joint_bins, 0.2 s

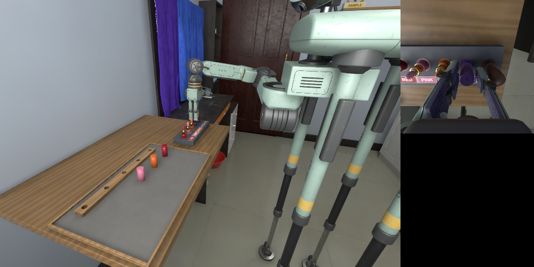R joints 87 100 -75 116 -75 99 -146, 601 -195 82, 0 0 -100, -4 -100 0, 31. Torso joints 555. Base. Camera 313 681 419, 25 -87 -43, -96 -29 1

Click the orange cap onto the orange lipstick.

128 128 128 128 128 128 128 80 128 128 128 128
